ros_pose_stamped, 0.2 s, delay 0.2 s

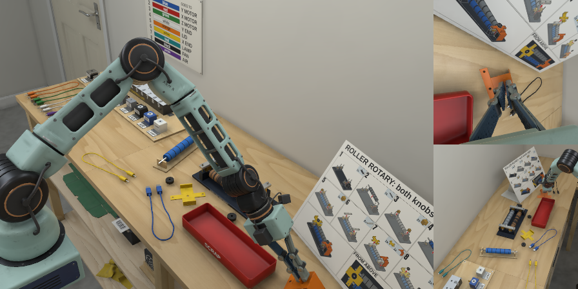R 532 -356 53, 23 -59 -78, 28 -72 63, 5. Base. Camera -72 -739 888, 54 63 -56, 77 -64 2
pose: {position: {x: 0.5323, y: -0.3556, z: 0.0527}, orientation: {x: 0.926, y: 0.175, z: 0.061, w: 0.330}}
gripper: {position: 0.0045}
base: {forward: 0.0000, left: 0.0000, turn_left: 0.000}

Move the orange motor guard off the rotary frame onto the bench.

pose: {position: {x: 0.5323, y: -0.3556, z: 0.0517}, orientation: {x: 0.926, y: 0.176, z: 0.061, w: 0.329}}
gripper: {position: 0.0195}
base: {forward: -0.0002, left: 0.0000, turn_left: 0.000}
